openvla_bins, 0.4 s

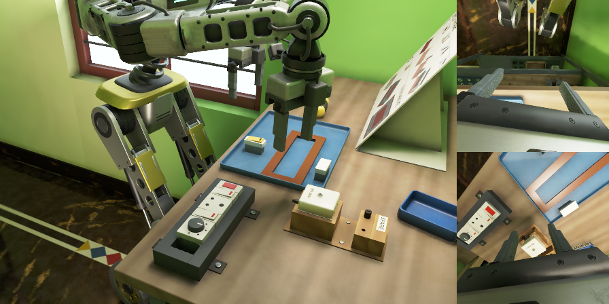R 115 -25 713, -3 86 52, 79 -30 54, 58. L 48 -178 1107, -2 86 51, 61 -39 69, 110. Camera 470, 2 -86 -51

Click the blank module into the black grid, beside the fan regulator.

162 128 157 129 81 100 134 128 128 128 128 128 128 255
